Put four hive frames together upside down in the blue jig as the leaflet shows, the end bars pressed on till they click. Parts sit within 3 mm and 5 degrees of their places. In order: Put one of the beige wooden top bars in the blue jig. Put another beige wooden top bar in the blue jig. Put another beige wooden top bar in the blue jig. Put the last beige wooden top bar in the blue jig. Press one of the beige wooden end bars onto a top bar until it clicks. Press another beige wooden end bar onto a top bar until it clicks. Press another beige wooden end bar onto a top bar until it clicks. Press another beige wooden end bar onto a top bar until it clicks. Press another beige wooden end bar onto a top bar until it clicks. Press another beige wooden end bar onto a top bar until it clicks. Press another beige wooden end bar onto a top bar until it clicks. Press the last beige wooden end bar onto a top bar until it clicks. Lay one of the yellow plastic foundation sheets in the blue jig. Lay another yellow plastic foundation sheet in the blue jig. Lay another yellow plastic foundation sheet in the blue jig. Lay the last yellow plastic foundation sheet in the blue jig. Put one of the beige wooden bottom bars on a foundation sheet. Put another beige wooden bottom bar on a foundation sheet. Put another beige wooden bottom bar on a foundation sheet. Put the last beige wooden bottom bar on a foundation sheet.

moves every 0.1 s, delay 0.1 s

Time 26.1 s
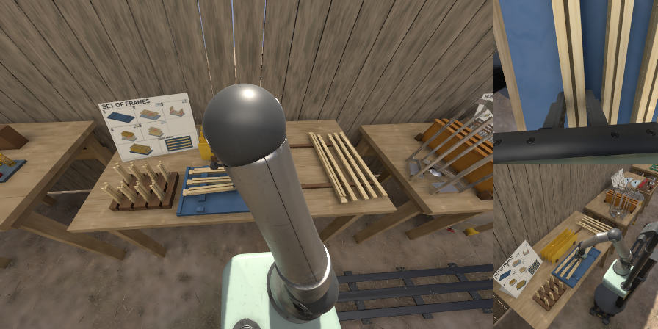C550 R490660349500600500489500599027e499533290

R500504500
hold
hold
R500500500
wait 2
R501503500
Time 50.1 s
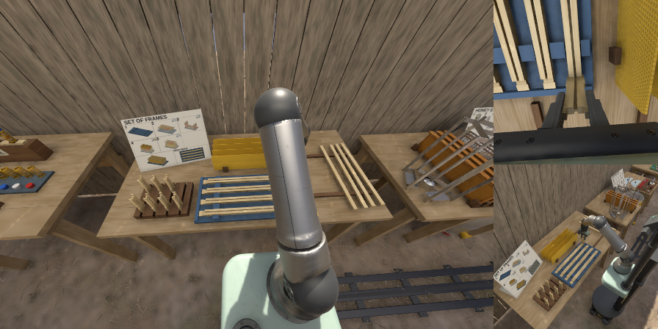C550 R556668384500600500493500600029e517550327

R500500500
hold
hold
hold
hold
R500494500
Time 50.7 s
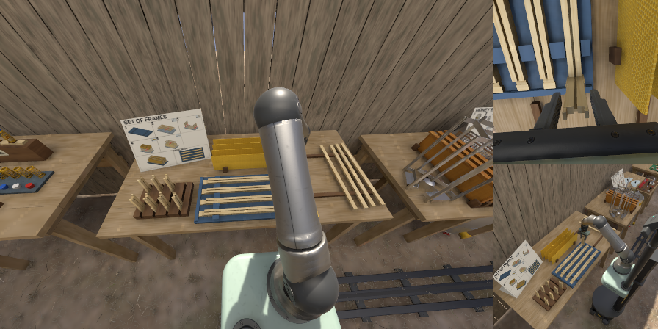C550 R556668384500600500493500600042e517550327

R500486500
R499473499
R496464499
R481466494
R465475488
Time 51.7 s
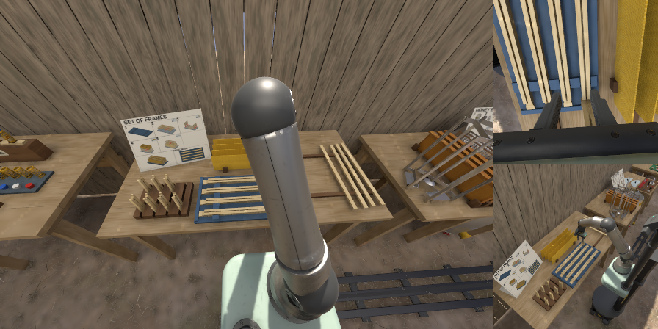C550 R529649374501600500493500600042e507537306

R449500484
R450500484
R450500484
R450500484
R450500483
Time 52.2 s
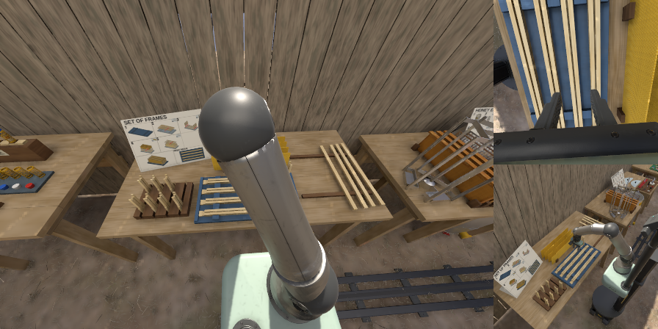C550 R501649365501600500493500600042e498535294

R450500483
R450500484
R450501484e481506484
R450501484e481507485
R449500484e482507486
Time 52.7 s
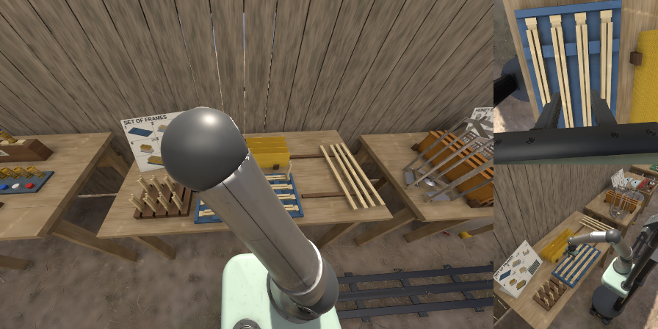C550 R470649355501600500493500600042e487537283

R450500484e482508487
R450500484e483509487
R450500484e482511488
R450500484e482512489
R450502483e481513490
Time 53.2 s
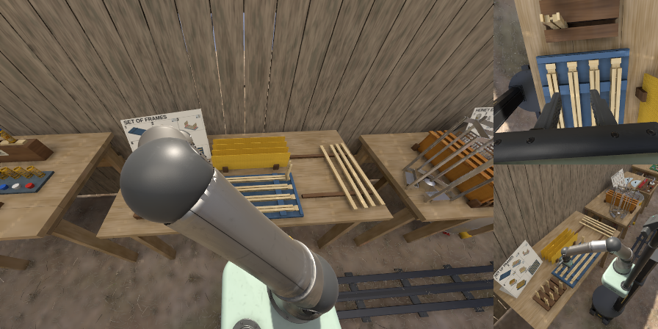C550 R443649346501600500493500600042e476543277

R451505484e480516492
R454508486e480517494
R466513489e483516497
R479516493e488513499
R490512497500500501500e494508500
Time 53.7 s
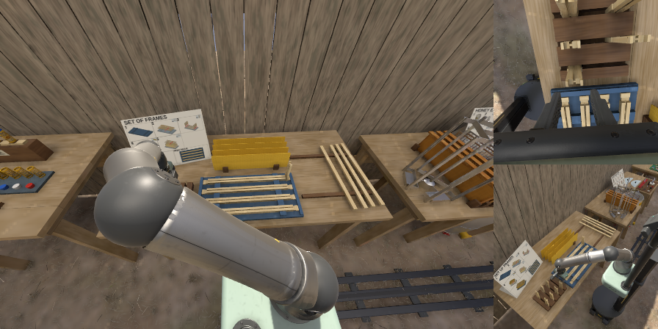C550 R423654339501600500493500600042e468551274

R497506499
hold
hold
hold
R500506500
R500514501
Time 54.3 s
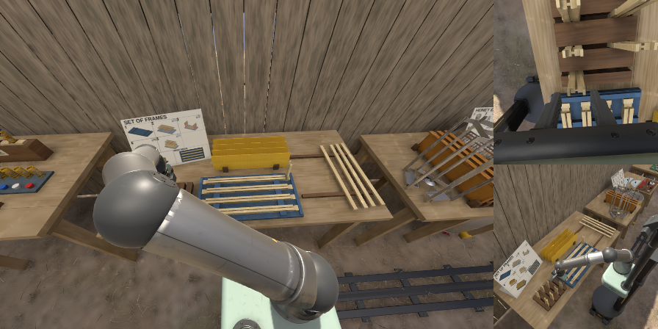C550 R421656339500600500493500600042e466553274

R500523501
R500528501
R500525500
R500518500
R500508500
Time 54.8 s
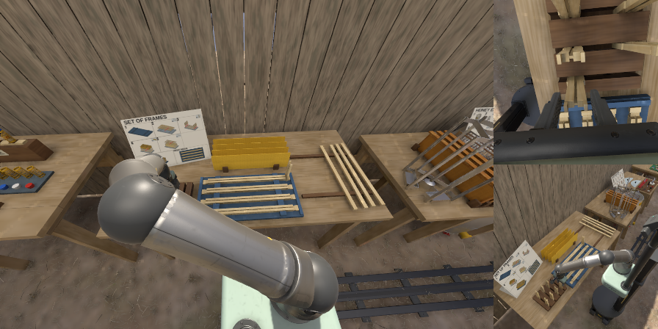C550 R421668339500600500493500600042e462558277

hold
hold
R500500500500500500460
hold
hold
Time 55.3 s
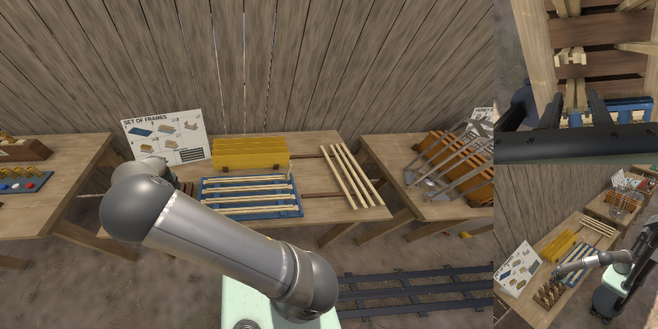C550 R421670339500600500493500600028e462559277

hold
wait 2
R500494500
R500485500
R501471500
R505461501
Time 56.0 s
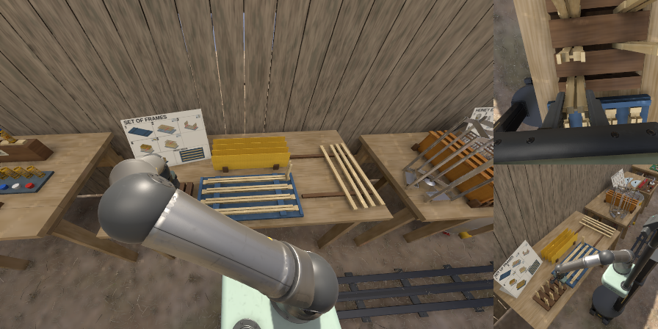C550 R421663339500600500493500600029e464556276

R518459504
R531462507
R542473509e525475497
R549485510e524479500
R552493511e523482504
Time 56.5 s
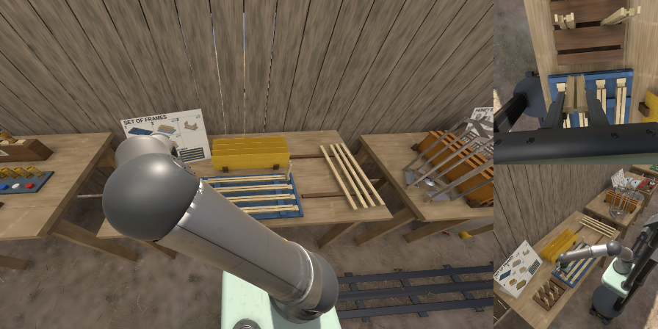C550 R436647342500600500493500600029e474544274

R553497512
R553500511
R554500511
R553500512
R553500512
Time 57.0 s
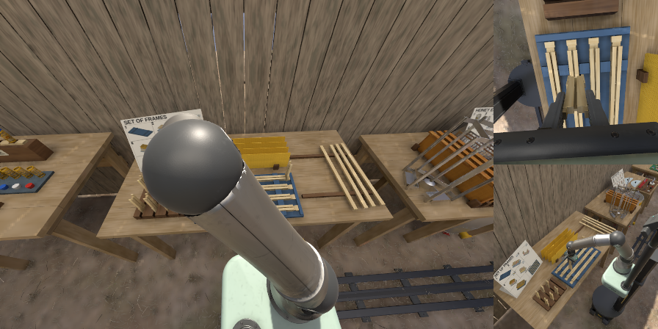C550 R468645349500600500493500600029e490534279

R553500512
R553500511
R553500511
R553500511e515496511
R554500511e514498512
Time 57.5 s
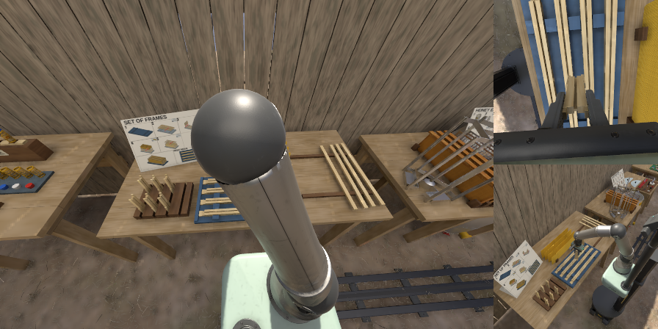C550 R495646355500600500493500600029e499531284

R553500512e515499514
R553499512e515500516
R553499512e514501517
R553500511e514502518
R553501511e514504520
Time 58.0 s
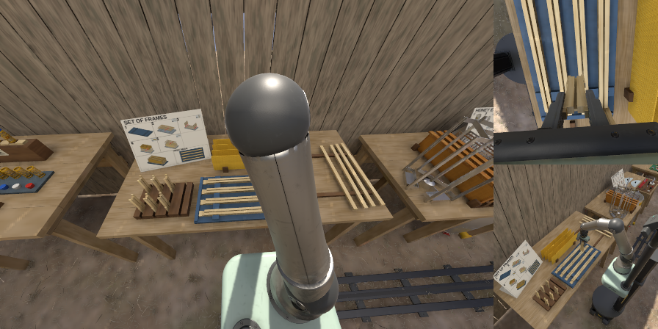C550 R525645362500600500493500600029e507530292

R553504511
R551509511
R547519511
R540528509
R525530505
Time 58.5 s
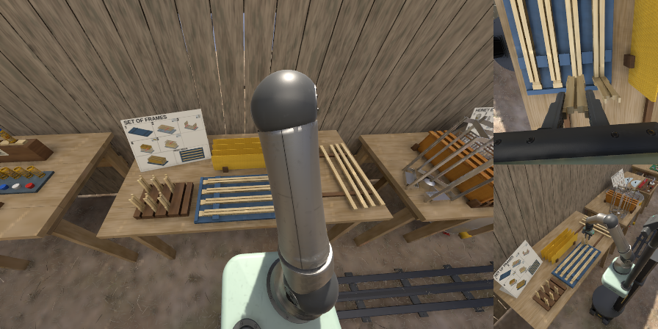C550 R554654368500600500493500600029e516537310

R511528502
R503518500
R500508500
R500502500
hold
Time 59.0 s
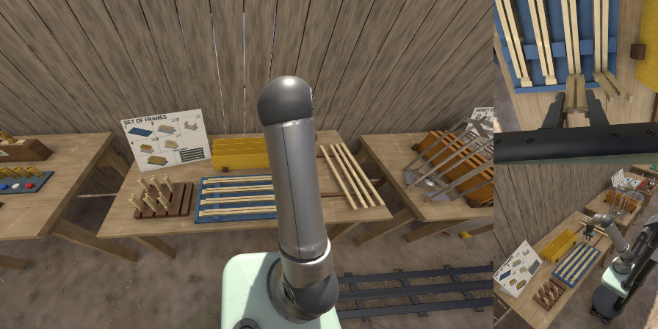C550 R557662369500600500493500600029e518541316

hold
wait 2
R499501499
R499503498
R500505499
R500506500
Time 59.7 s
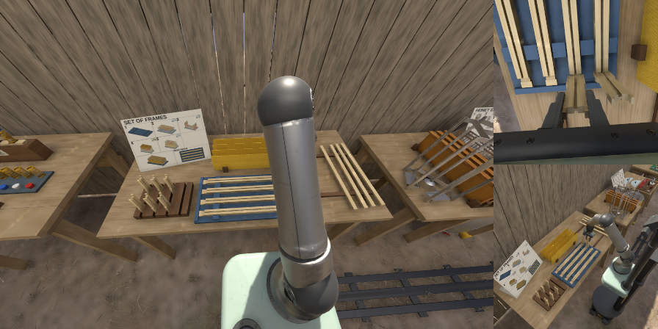C550 R557663368500600500493500600029e518541316

R500506500
R500505500
R500505500
R500506500
R500506500
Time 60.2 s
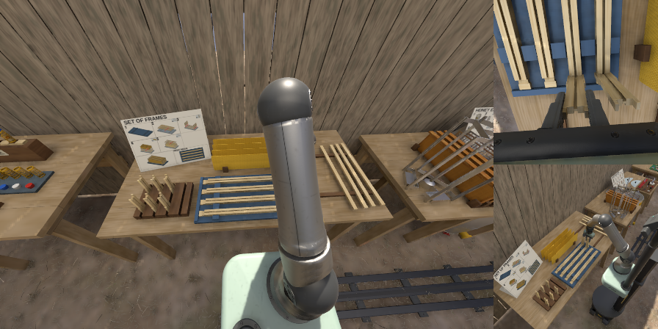C550 R557666368500600500493500600029e518543319

R500505500
R500505500
R500507500
R500508500
hold
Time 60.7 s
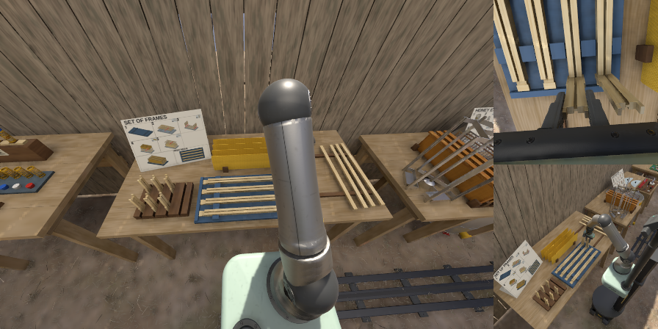C550 R557668369500600500493500600029e519543320

hold
R500504500
R500501500500500500513
hold
hold
hold
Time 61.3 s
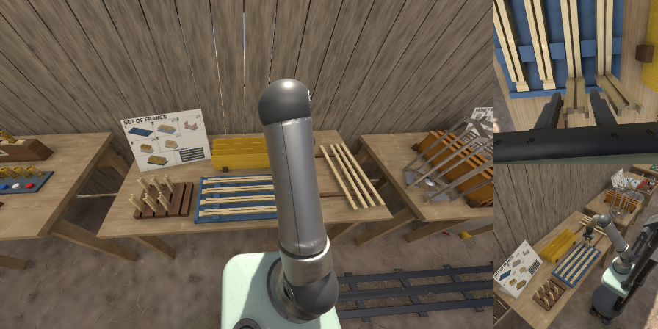C550 R557668369500600500493500600042e519543320

hold
hold
R500493500
R500485500
R499472500
R496462499
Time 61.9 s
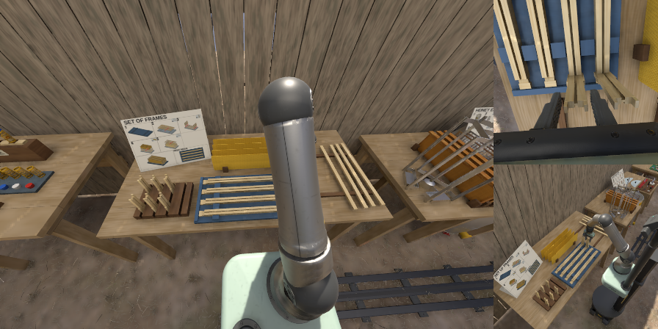C550 R557663368500600500493500600042e518542318

R483462496e489483470
R467468493
R455479491
R450489490
R448496490
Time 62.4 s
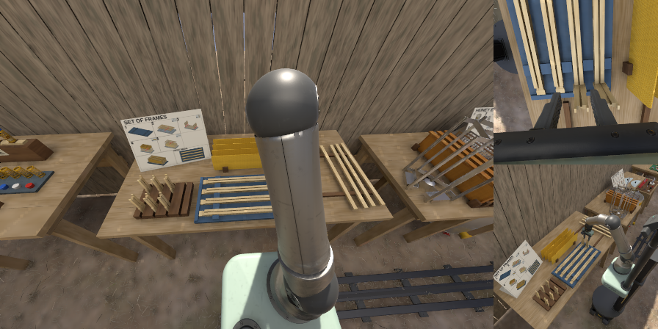C550 R541646365500600501493499600042e513533301

R447498490
R447500489
R447501490
R448500490e482501485
R448500490
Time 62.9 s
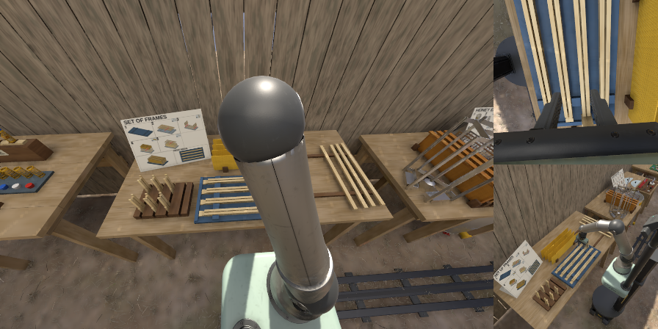C550 R509646359500600500493500600042e503531288

R447500490
R447500490
R447500489
R447500489
R448501490
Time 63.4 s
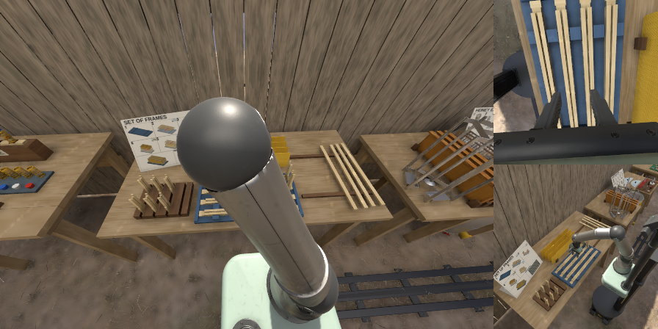C550 R483646353500600500493500600042e495532283

R448500490
R447500489
R447500489e476513490
R448501489
R447500490
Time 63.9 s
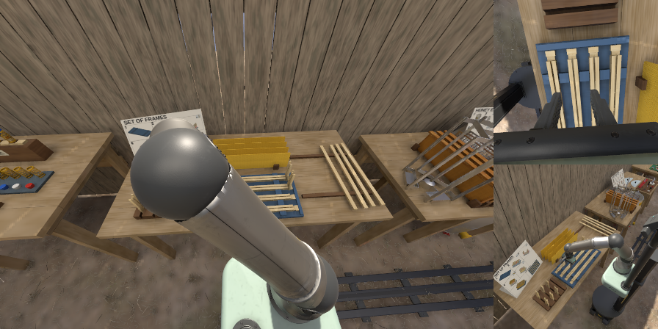C550 R451646347500600500493500600042e481540276

R448500490
R448501490
R447501489
R448503490
R450508490
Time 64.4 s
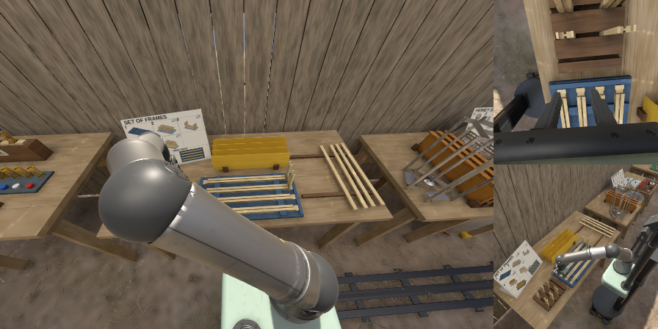C550 R424646341500600500493500600042e471547274

R453514491
R466519494
R481521496
R493515499
R498507500
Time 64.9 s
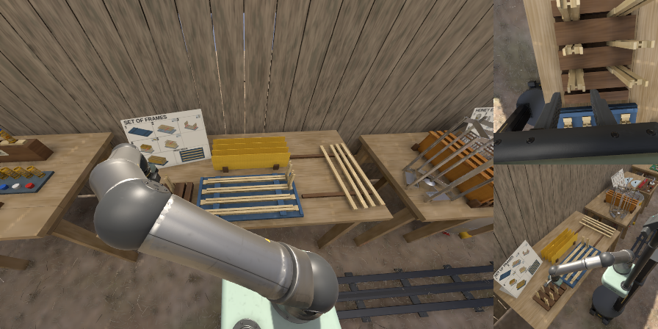C550 R406655338501600500493500600042e461560275

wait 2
R500500500
hold
R500501500
R500507500e496505498
R500514500
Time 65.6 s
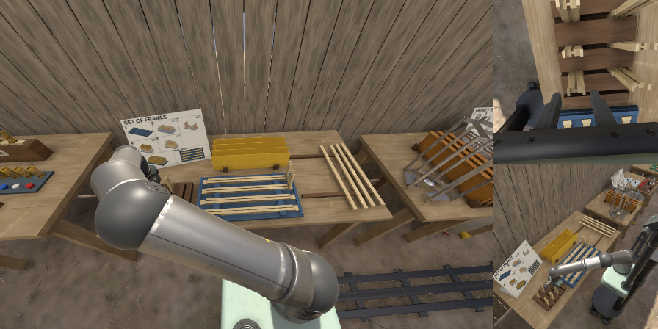C550 R406657338500600500493500600042e459561275

R500522500
R500527501
R500525501
R500518500
R501509500
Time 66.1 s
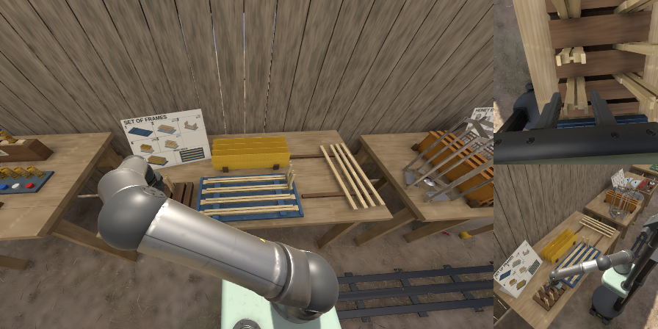C550 R406669338500600500493500600042e456567276

hold
hold
R500500500500500500460
hold
hold
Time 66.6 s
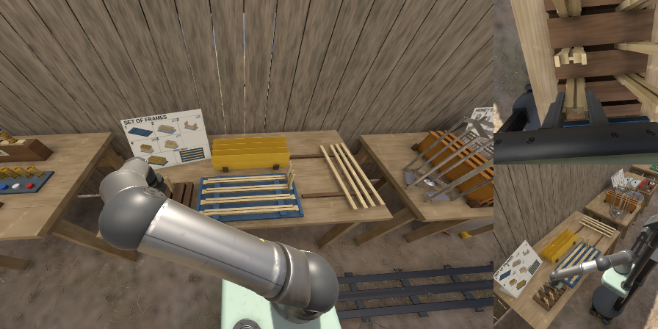C550 R406670338500600500493500600029e456567277

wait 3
R500493500
R500484500
R501471500
R505461501
R518458502
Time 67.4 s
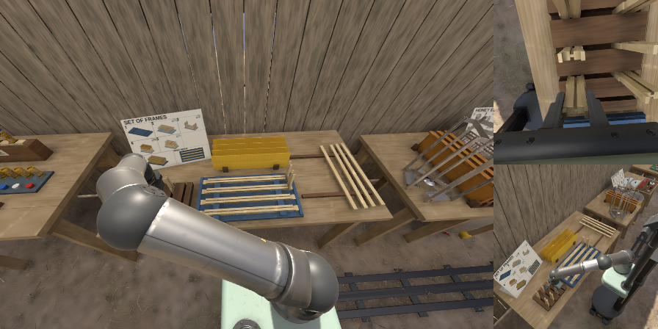C550 R406663338500600500493500600029e458564276

R532462503
R543473504
R551485505e525473495
R554494506e524476497
R554498505e524478500
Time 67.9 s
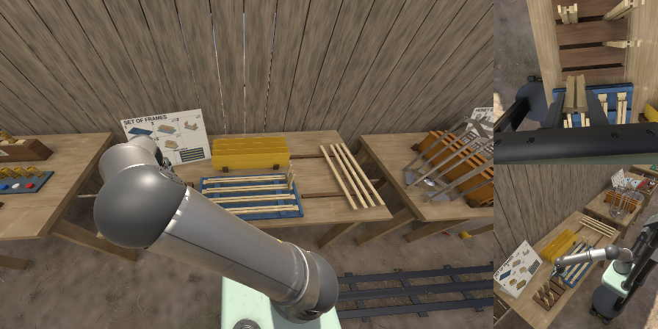C550 R428646340499600500493500600029e474545273

R555499505e524480502
R555500505e525482503
R555500506e525484504
R554500506e524485505
R554499505e524486505
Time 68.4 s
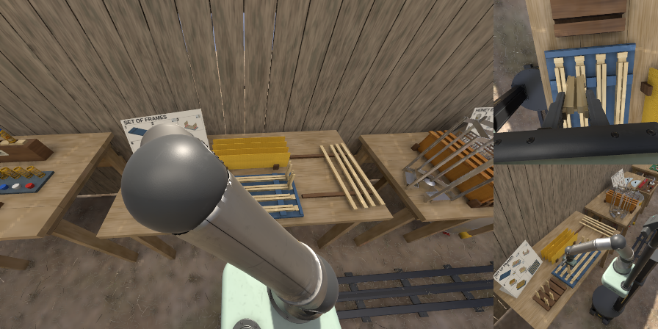C550 R458645343500600500493500600029e488535275

R554500505
R555500505
R555500506
R554500505
R554500505
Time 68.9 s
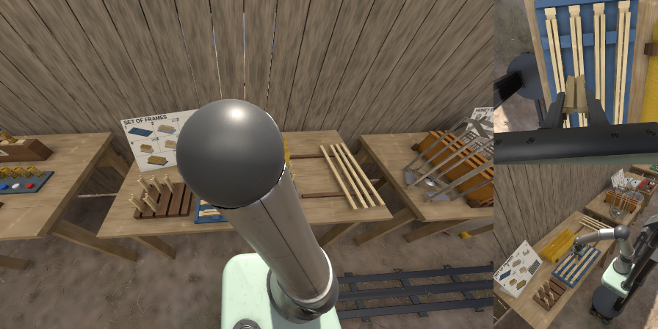C550 R488646346500600500493500600029e501528278

R555500505
R555500506
R554500506
R554500505
R554499506e511500512
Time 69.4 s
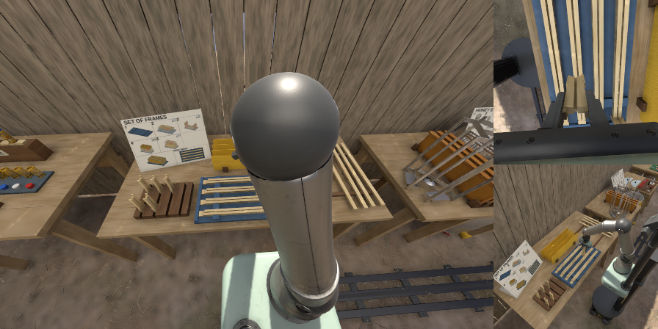C550 R518646350500600500493500600029e512526283

R555500506
R554504505
R553509505
R548518505
R541527505
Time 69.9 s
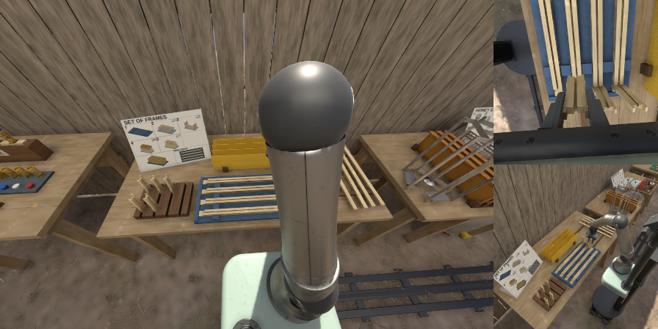C550 R545647352500600500493500600029e517528292

R526531503
R512529501
R503518500
R500508500
hold
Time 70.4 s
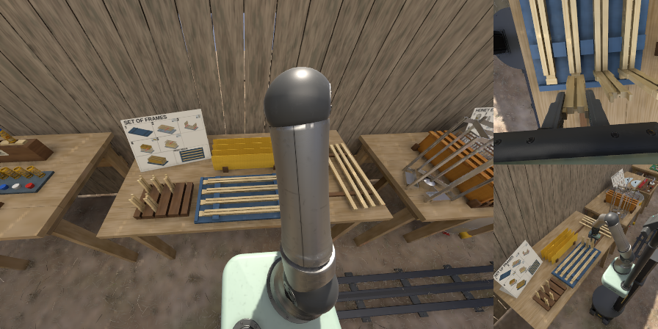C550 R558662354500600500493500600029e520535308

hold
hold
R500501500
R500503499
R500505499
R500505500
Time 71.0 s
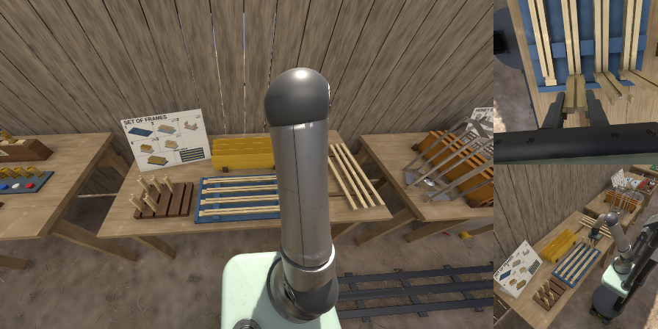C550 R558663353500600500493500600029e520535309

R500505500
R500506500
R500506500
R500506500
R500505500
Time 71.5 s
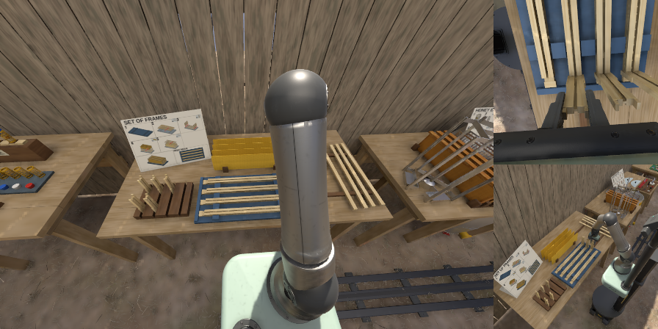C550 R558666353500600500493500600029e521537311

R500505500
R500505500
R500506500
R500508500
hold
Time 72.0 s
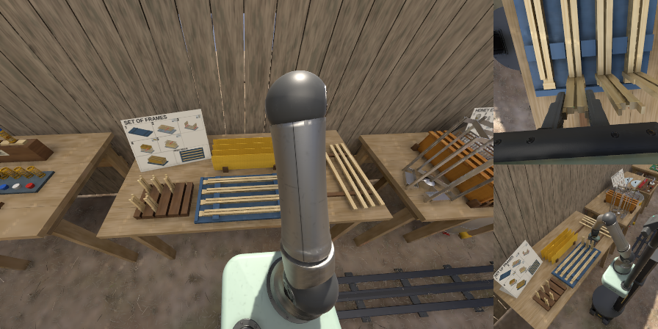C550 R558668354500600500493500600029e521537313

hold
R500504500
R500501500500500500513
R500500499
hold
